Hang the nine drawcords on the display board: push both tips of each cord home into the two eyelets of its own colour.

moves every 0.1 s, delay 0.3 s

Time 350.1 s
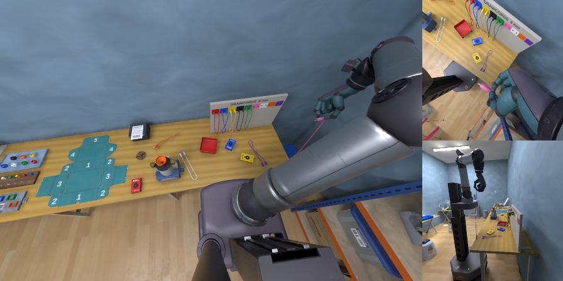C559 R603607338490574433480564574000t518539607i519551608m507545562r490543556l478542550e565535282

R428500505495526500500t502517489i504484489
R428500504495526500500
R429500504495525501500t501516490i503486490
R429499505495525501500
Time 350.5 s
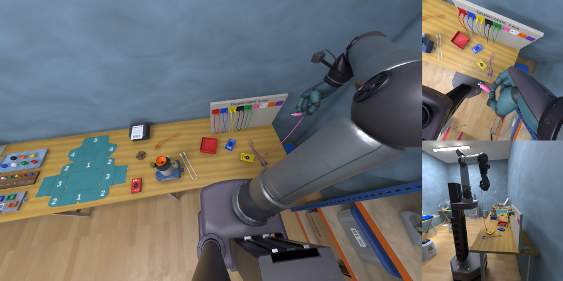C559 R580606340473570434501568573000t518539607i519551608m507545562r490543556l478542550e553530279

R429500505495525501500
R429501505495525501500
R429505505495525502500
R431510506496526502500
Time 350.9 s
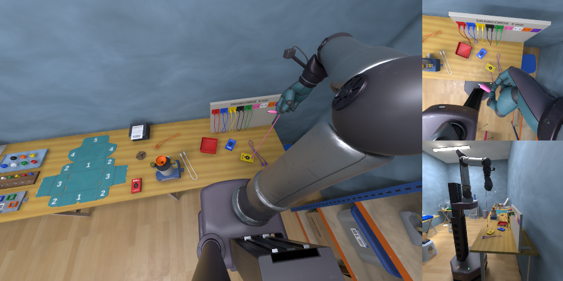C559 R557606342456567440520572566000t518539607i519551608m507545562r490543556l478542550e543528274

R436521507498526501500
R446534509500526499500t502517489i504484489
R465548509503526496500t502520486i504482486
R486559510505526494500t503523483i505479483
